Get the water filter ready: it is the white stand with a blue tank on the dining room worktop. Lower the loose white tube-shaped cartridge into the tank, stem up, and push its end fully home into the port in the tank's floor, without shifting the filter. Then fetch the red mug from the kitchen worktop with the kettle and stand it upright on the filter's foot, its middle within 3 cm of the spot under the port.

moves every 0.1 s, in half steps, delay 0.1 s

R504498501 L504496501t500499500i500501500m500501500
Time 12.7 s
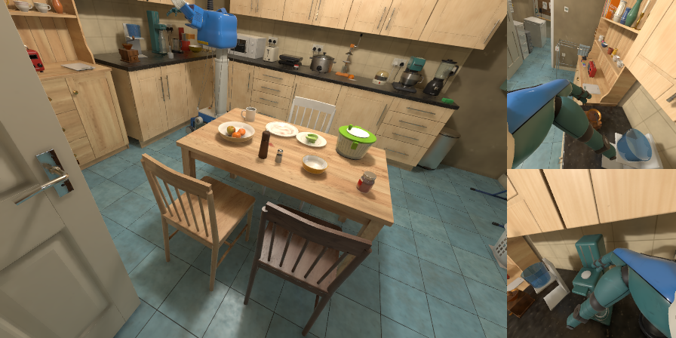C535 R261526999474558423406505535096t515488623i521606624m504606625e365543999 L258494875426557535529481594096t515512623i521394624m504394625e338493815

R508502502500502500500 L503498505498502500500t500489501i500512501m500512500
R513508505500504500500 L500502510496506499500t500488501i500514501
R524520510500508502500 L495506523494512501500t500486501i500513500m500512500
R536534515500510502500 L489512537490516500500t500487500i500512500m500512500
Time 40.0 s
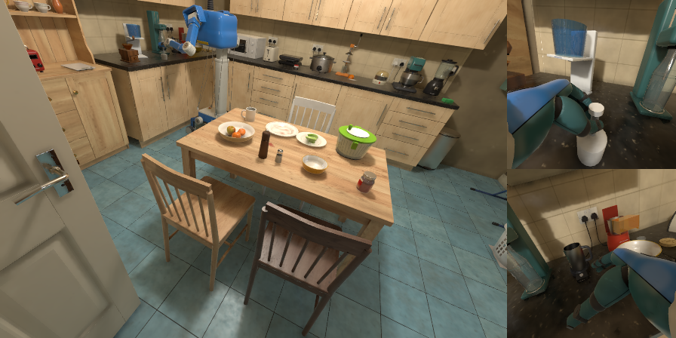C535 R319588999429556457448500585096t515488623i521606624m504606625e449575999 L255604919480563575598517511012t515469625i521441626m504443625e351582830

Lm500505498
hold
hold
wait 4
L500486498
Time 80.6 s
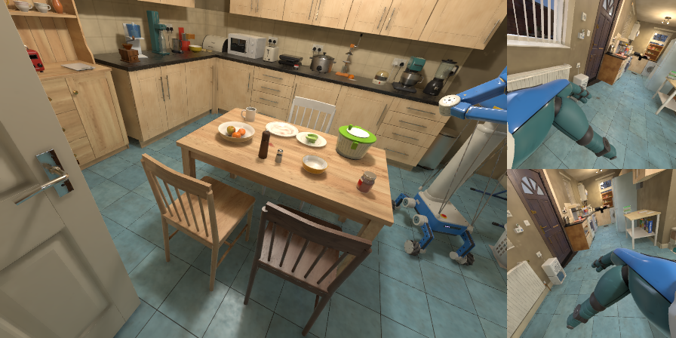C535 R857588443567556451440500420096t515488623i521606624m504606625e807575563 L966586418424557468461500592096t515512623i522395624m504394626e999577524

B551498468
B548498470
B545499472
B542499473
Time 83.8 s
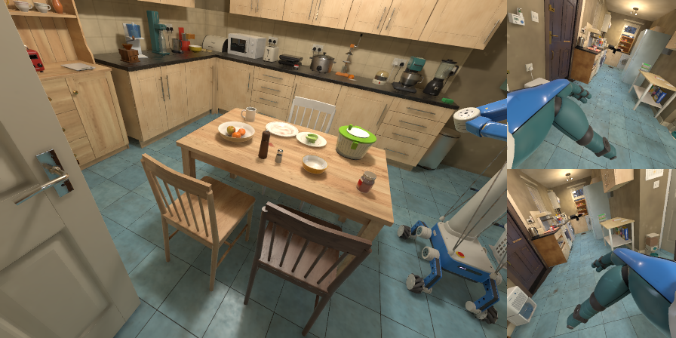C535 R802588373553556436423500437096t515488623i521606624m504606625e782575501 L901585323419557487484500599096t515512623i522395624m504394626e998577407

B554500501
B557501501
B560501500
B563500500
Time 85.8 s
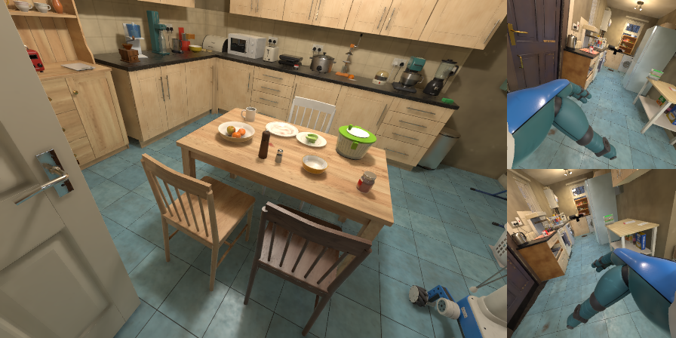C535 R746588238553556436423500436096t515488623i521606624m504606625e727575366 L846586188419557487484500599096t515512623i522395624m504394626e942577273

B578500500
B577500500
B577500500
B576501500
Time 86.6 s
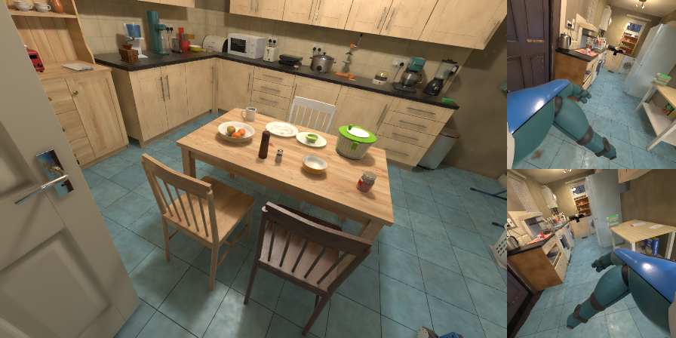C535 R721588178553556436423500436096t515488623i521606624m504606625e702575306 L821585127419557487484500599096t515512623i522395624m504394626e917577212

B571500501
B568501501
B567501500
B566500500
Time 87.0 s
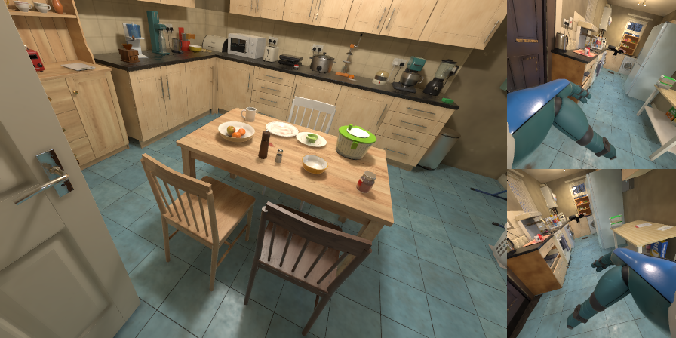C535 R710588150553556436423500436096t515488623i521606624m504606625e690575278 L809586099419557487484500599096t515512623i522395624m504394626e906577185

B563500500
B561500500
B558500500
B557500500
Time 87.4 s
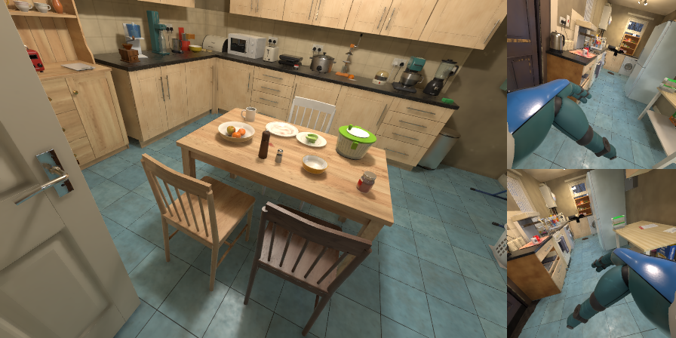C535 R700588124553556436423500436096t515488623i521606624m504606625e680575253 L799586074419557487484500599096t515512623i522395624m504394626e896577160

B554501500
B551501500
B548500500
B545500500
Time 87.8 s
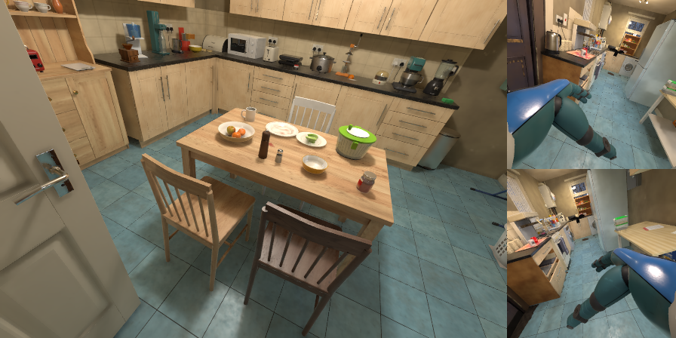C535 R691588103553556436423500436096t515488623i521606624m504606625e671575231 L791586053419557487484500599096t515512623i522395624m504394626e887577138

B542500500
B539500500
B536500500
B533500500
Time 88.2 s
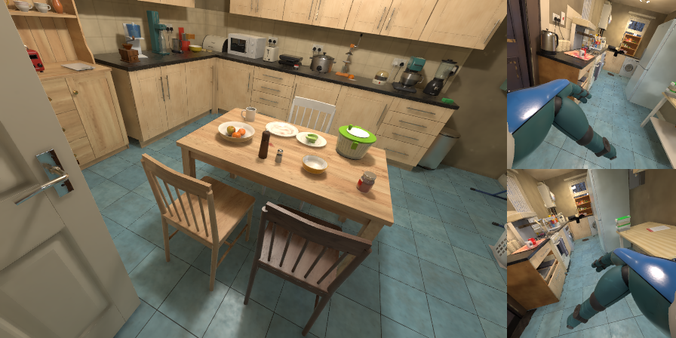C535 R684588086553556436423500436096t515488623i521606624m504606625e664575215 L784586036419557487484500599096t515512623i522395624m504394626e880577122

B530500500
B526500500
B523501500
B520501500
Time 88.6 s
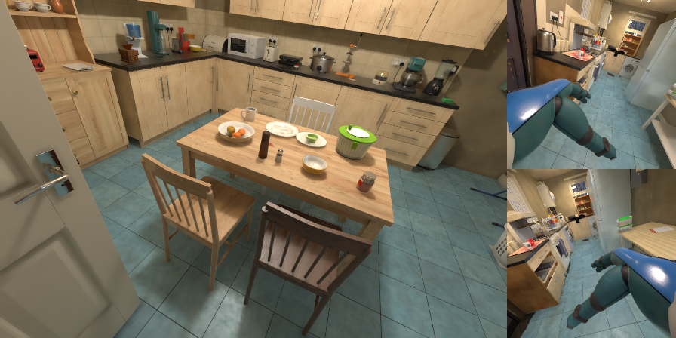C535 R679588074553556436423500436096t515488623i521606624m504606625e659575203 L779586024419557487484500599096t515512623i522395624m504394626e875577110

B516500500
B512500500
B509500500
B505500500
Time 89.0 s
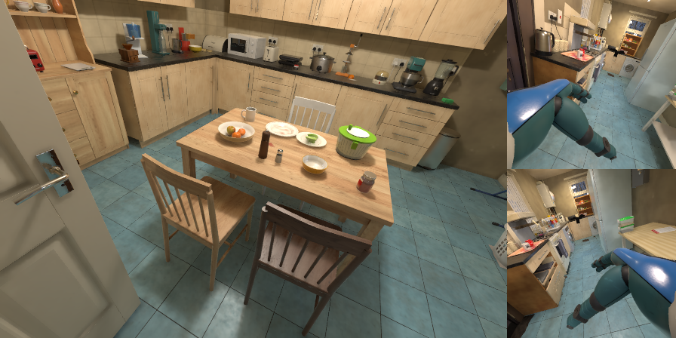C535 R676588068553556436423500436096t515488623i521606624m504606625e657575196 L776586017419557487484500599096t515512623i522395624m504394626e872577103

hold
hold
hold
hold
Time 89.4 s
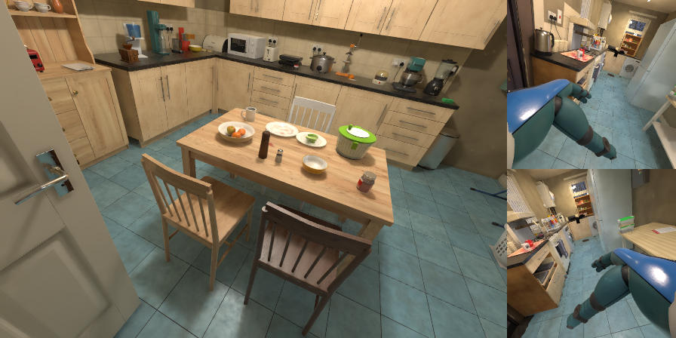C535 R676588067553556436423500436096t515488623i521606624m504606625e656575195 L776585016419557487484500599096t515512623i522395624m504394626e872577102

hold
hold
hold
hold
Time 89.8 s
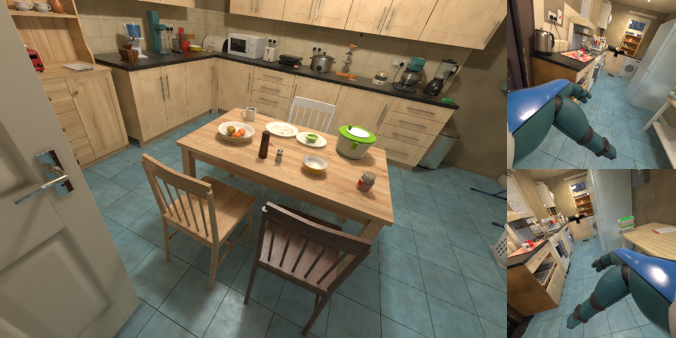C535 R676588067553556436423500436096t515488623i521606624m504606625e656575195 L776585016419557487484500599096t515512623i522395624m504394626e872577102

hold
hold
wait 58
B502500500
B506499500
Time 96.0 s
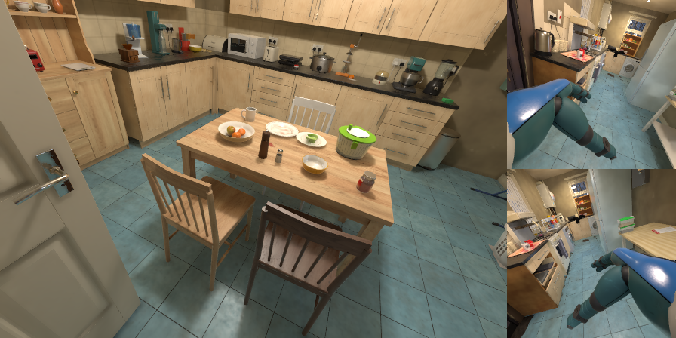C535 R676588067553556436423500436096t515488623i521606624m504606625e656575195 L776585016419557487484500599096t515512623i522395624m504394626e872577102

B511499501
B515499501
B520499502
B524498502
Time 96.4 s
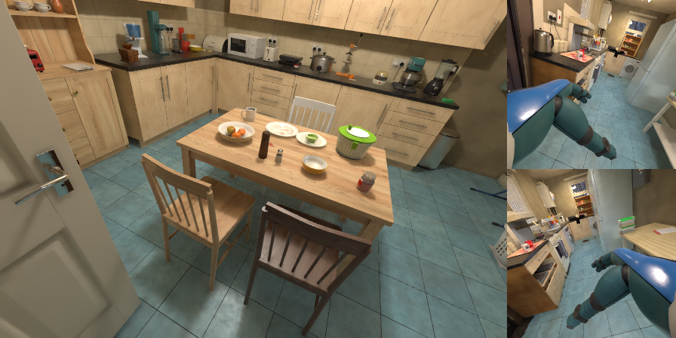C535 R674588062553556436423500436096t515488623i521606624m504606625e654575191 L774585012419557487483500599096t515512623i522395624m504394626e870577098

B528497502
B532497502
B537497503
B540497503
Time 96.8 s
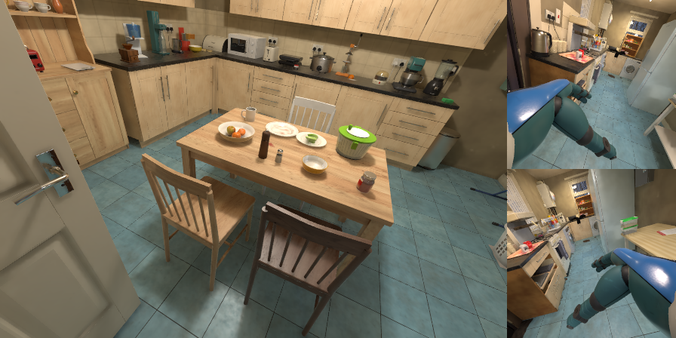C535 R669588050553556437423500436096t515488623i521606624m504606625e649575180 L769585001419557486483500599096t515512623i522395624m504394626e865577089

B544496503
B547496503
B551496504
B555495504
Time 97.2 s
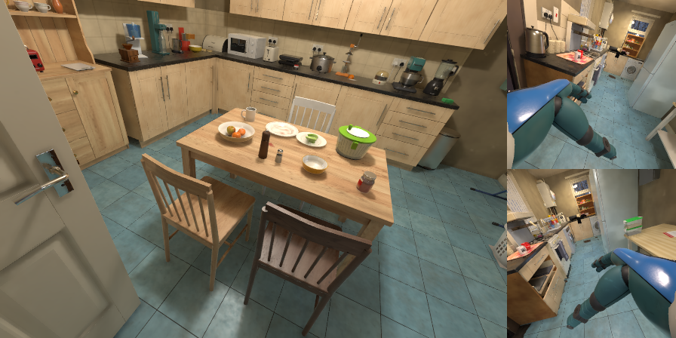C535 R661588032554556437424500435096t515488623i521606624m504606625e640575162 L762585000419557485482500598096t515512623i522395624m504394626e857577073

B557495504
B561495505
B563495505
B567494505
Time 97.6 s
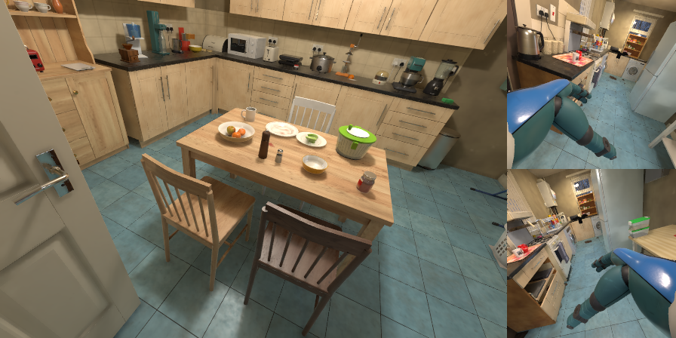C535 R651588009555556438425500434096t515488623i521606624m504606625e629575139 L752585000419557484481500598096t515512623i522395624m504394626e847577053

B568494505
B570494505
B572494505
B574494506
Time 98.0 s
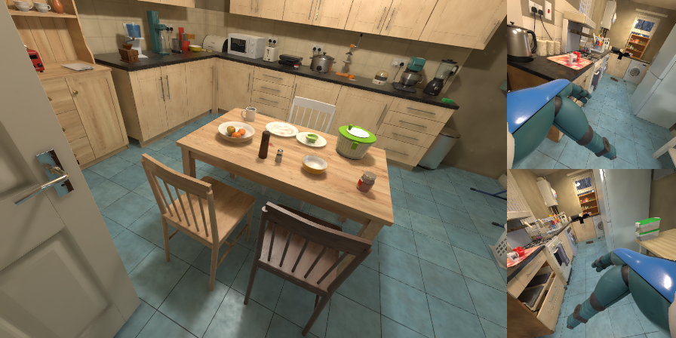C535 R640588000556556439426500433096t515488623i521606624m504606625e616575112 L742585000420557483479500598096t515512623i522395624m504394626e835577028

B575494506
B576494506
B576494506
B577494506
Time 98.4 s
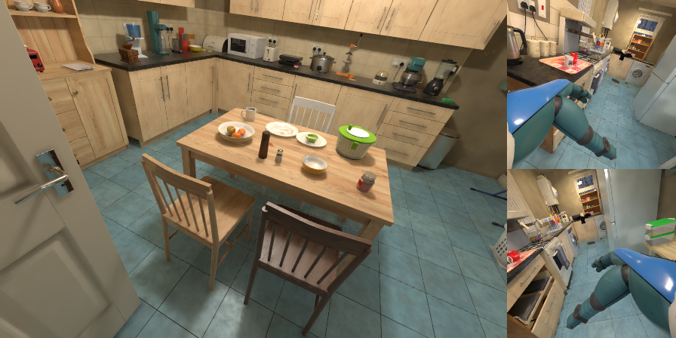C535 R628588000557556440427500431096t515488623i521606624m504606625e602575081 L731586000420557482477500597096t515512623i522395624m504394626e823577001

B578494505
B577493505
B576493506
B576494506
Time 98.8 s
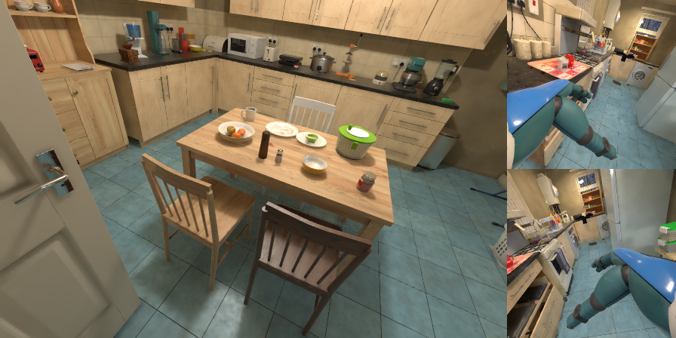C535 R617588000558556441428500430096t515488623i521606624m504606625e588575048 L720586000420557480476500597096t515512623i522395624m504394626e811577000

B576494506
B575494505
B574494505
B572494505
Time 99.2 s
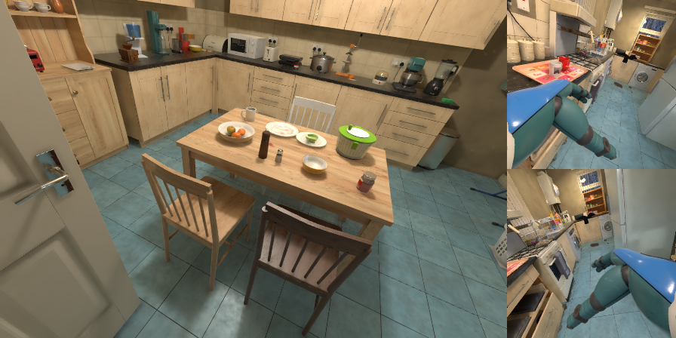C535 R606588000559556442429500429096t515488623i521606624m504606625e576575017 L710585000421557479474500597096t515512623i522395624m504394626e799577000

B569494506
B568494505
B566495505
B562495505
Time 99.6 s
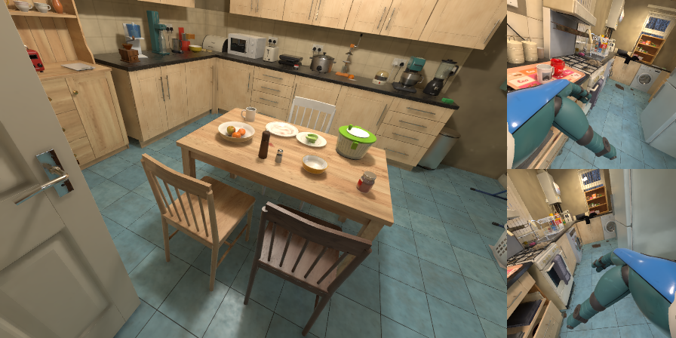C535 R597588000560556443431500428096t515488623i521606624m504606625e564575000 L701585000421557478473500596096t515512623i522395624m504394626e789577000

B560495505
B558495504
B554495504
B551496504
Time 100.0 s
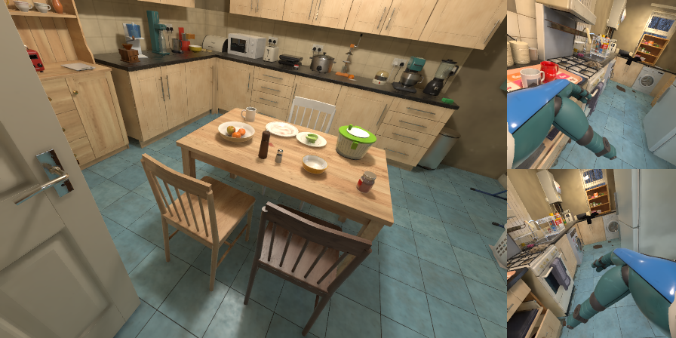C535 R589588000560556443432500427096t515488623i521606624m504606625e554575000 L694586000421557477471500596096t515512623i522395624m504394626e780577000

B548496503
B544496503
B540496503
B536497503
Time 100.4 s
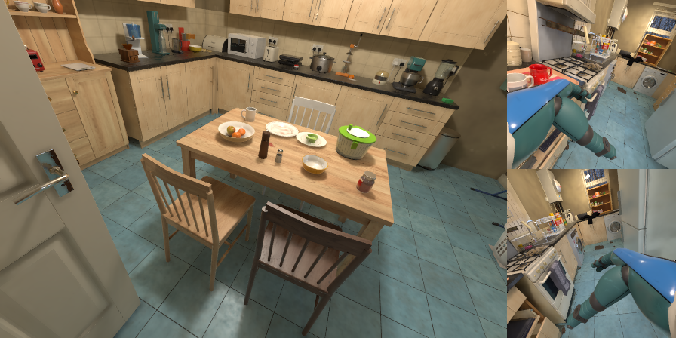C535 R583588000561556444432500426096t515488623i521606624m504606625e547575000 L689586000421557476470500596096t515512623i522395624m504394626e773577000

B532498502
B528498502
B524498502
B519498502
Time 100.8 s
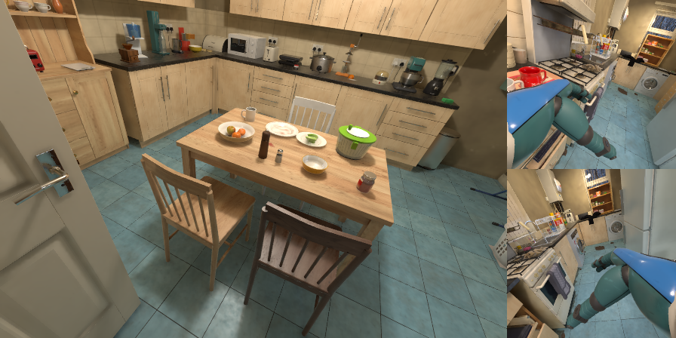C535 R580588000561556444433500426096t515488623i521606624m504606625e542575000 L685586000422557475470500595096t515512623i522395624m504394626e769577000

B515499501
B511499501
B506499500
B503499501
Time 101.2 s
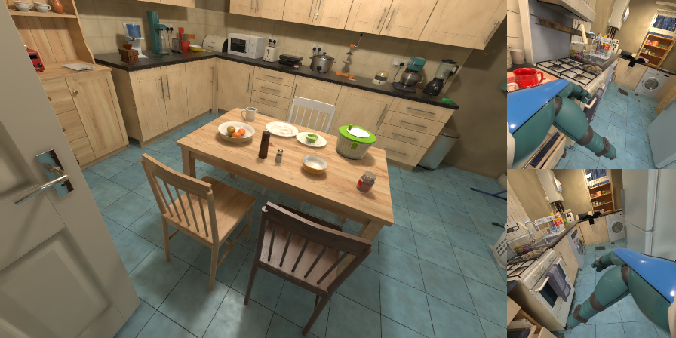C535 R578588000562556445433500426096t515488623i521606624m504606625e540575000 L684586000422557475469500595096t515512623i522395624m504394626e767577000

B503497504
B507493510
B513489515
B518485521
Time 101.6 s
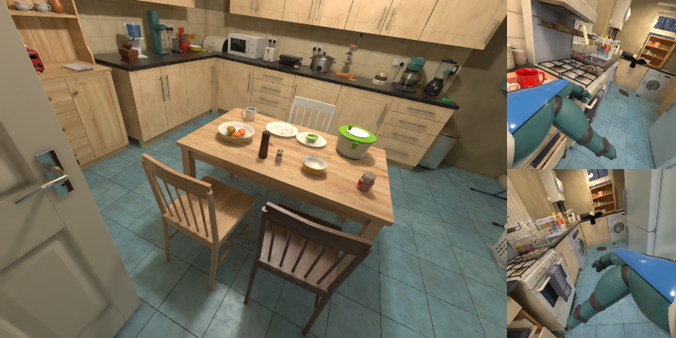C535 R579587000562556446435500424096t515488623i521606624m504606625e538575000 L685585000422557473468500595096t515512623i522395624m504394626e766577000

B522481527
B527476532
B532473537
B536470542
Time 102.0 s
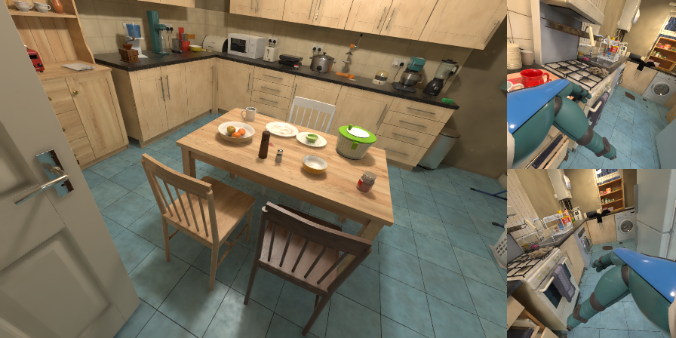C535 R576588000567556451441500419096t515488623i521606624m504606625e527575000 L685585000425557467460500592096t515512623i522395624m504394626e758577000

B541467547
B544464551
B547462555
B551460559
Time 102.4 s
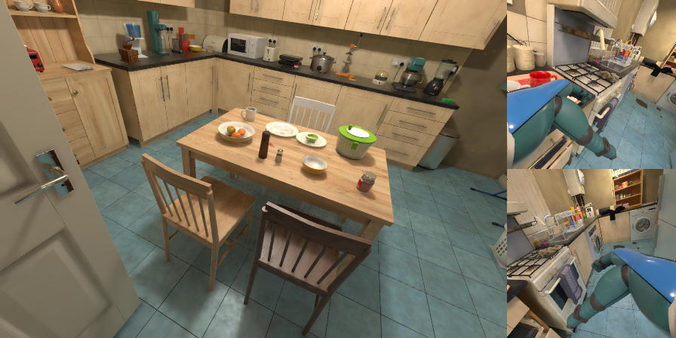C535 R576588000573556461453500412096t515488623i521606624m504606625e511575000 L688585000430557457447500585096t515512623i522395624m504394626e746577000

B553459561
B555456563
B557455565
B559454567
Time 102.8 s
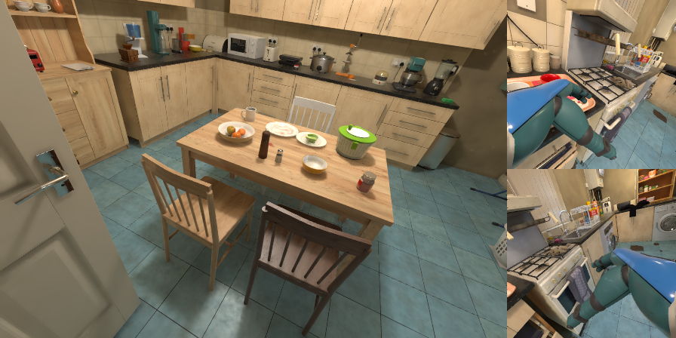C535 R581588000579556475470500405096t515488623i521606624m504606625e497575000 L692585000439557445433500574096t515512623i522395624m504394626e729577000

B558454567
B559453568
B560453569
B558454567
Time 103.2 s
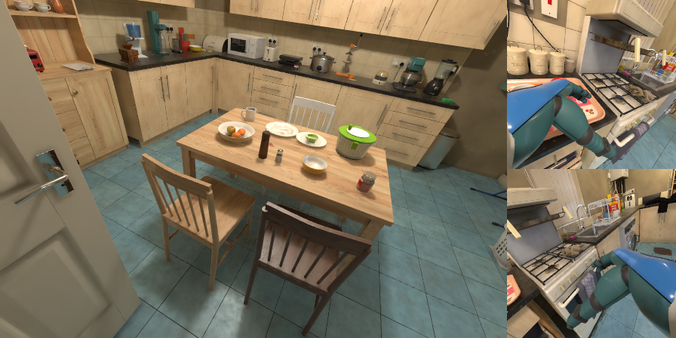C535 R593588000583556491489500401096t515488623i521606624m504606625e490575000 L699585000451557434419500559096t515512623i522395624m504394626e711577000

B557455566
B556456565
B555457563
B552459559
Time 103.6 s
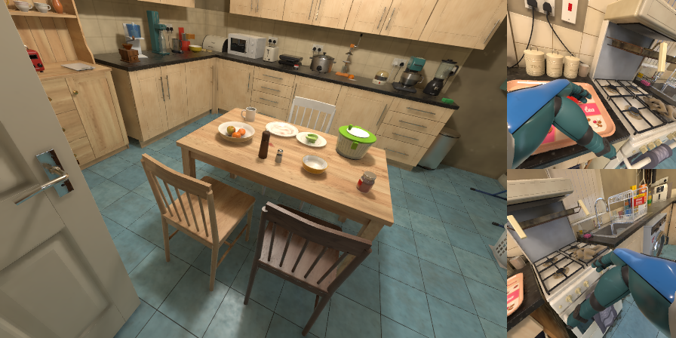C535 R610588000583556508509500400096t515488623i521606624m504606625e493575000 L708585000465557426409500542096t515512623i522395624m504394626e695577000

B550460557
B546462554
B542465550
B538469545
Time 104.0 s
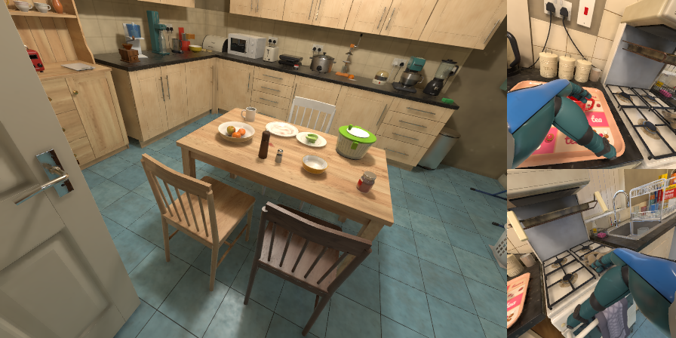C535 R630588000580556521525500403096t515488623i521606624m504606625e504575000 L717585000478557421404500527096t515512623i522395624m504394626e682577000

B534472540
B531475536
B526479530
B521482525
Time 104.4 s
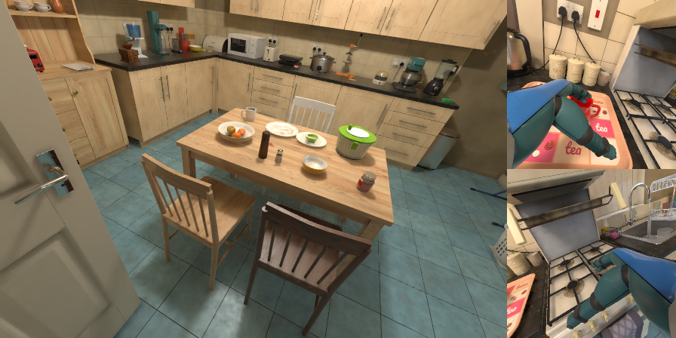C535 R645588000577556530536500407096t515488623i521606624m504606625e516575000 L724585000487557419401500516096t515512623i522395624m504394626e674577000

B516486519
B511490513
B506495507
hold
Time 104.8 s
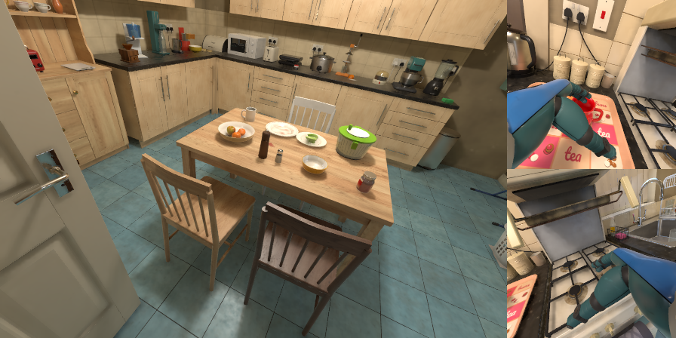C535 R652588000576556534541500409096t515488623i521606624m504606625e523575000 L727585000491557418401500511096t515512623i522395624m504394626e670577000

hold
hold
hold
hold
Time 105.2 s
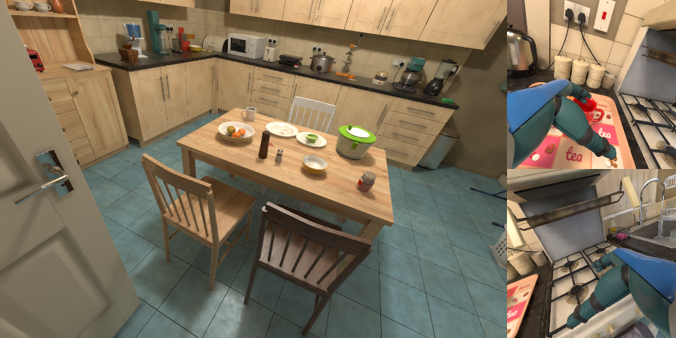C535 R652588000576556534541500409096t515488623i521606624m504606625e524575000 L727585000491557418401500510096t515512623i522395624m504394626e670577000

hold
hold
hold
hold
hold
